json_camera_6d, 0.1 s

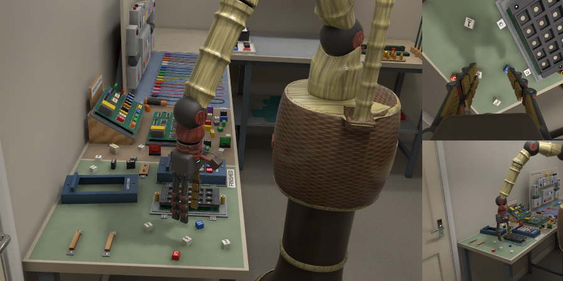R -63 179 1240, -5 89 45, 50 -37 78, 59. Base. Camera 797, 5 -89 -44
{"arm": {"position": [-0.063, 0.179, 1.240], "rotation": [-0.863, -0.264, 0.431, 0.503, -0.369, 0.782], "gripper": 0.059}, "base": [0.000, 0.000, 0.000]}

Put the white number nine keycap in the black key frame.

{"arm": {"position": [-0.063, 0.200, 1.210], "rotation": [-0.784, -0.312, 0.536, 0.618, -0.322, 0.717], "gripper": 0.027}, "base": [0.000, 0.000, 0.000]}
